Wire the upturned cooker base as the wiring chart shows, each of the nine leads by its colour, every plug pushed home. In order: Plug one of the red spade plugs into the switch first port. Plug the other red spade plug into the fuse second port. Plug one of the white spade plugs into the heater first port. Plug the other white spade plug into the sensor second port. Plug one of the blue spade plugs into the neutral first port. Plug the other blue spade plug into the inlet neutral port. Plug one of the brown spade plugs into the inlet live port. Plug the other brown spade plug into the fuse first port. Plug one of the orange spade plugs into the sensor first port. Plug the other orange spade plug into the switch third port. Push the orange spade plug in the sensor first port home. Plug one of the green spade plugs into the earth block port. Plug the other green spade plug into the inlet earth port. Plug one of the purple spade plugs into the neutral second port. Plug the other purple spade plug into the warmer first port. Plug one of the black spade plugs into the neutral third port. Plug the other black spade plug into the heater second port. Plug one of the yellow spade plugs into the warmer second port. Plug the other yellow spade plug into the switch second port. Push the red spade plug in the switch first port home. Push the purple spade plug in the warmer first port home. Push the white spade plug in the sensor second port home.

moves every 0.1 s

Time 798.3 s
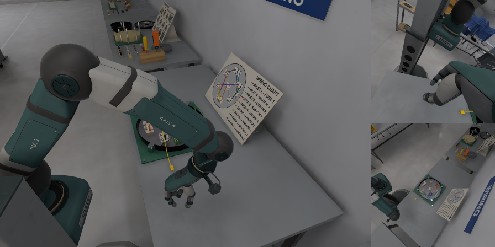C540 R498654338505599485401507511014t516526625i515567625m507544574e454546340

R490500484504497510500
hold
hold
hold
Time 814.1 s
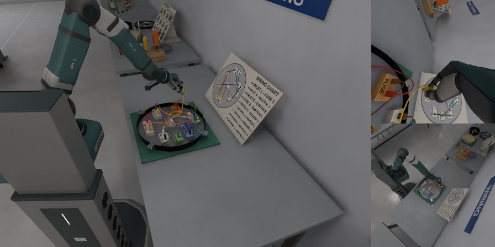C540 R498654498560580498519488597002t515534625i516558626m506544564e425542433

B438499524
B433498527
R500500500 B430498529
B428498528
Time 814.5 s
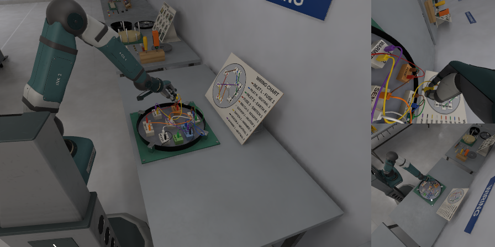C540 R490654478560580502512488599002t515534625i516558626m506544564e423542409

B428498528
B429498529
B432498527
B437498525
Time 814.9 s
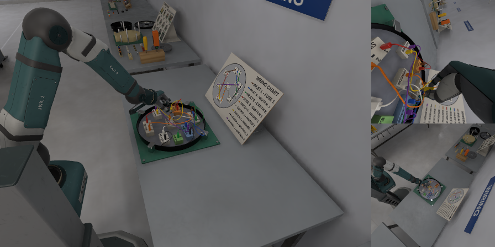C540 R484654457559580507504488599002t515534625i516558626m506544564e423542382

B443499522
B451499518
B459499516
B469499513
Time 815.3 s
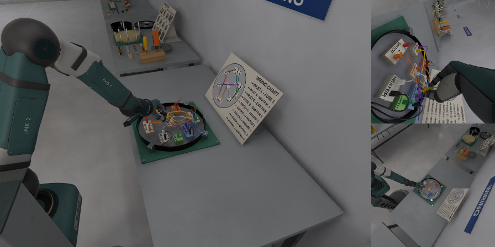C540 R481654441559580511498488599002t515534625i516558626m506544564e425542363

R500500501 B479500508
B490500503
hold
hold
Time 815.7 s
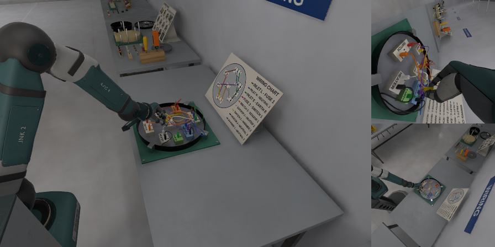C540 R481654437559580512497488599002t515534625i516558626m506544564e425542357

hold
hold
hold
R490501507501497499500
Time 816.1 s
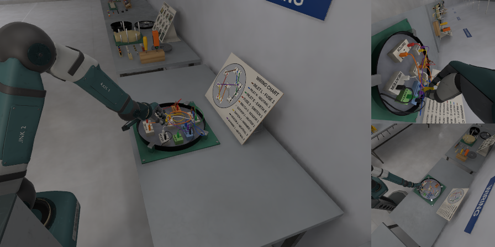C540 R481654437559580512497488599002t515534625i516558626m506544564e425542358

R479503515502494498500t501510497i502490496
R465506525503490497500i502489496
R455507530503488496500m500501499
R449508532504487496500i501490497
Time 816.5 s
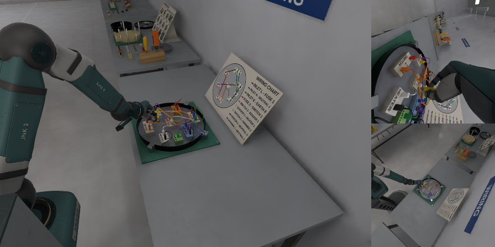C540 R469655446560577521484485598002t515534625i517557626m506545564e422544362

R448510529504487496500t501513496i501488496
R458517522504490497500t501515495i502486495
R471524514503493498500t502516495i503484494
R486530507t502518494i503482493
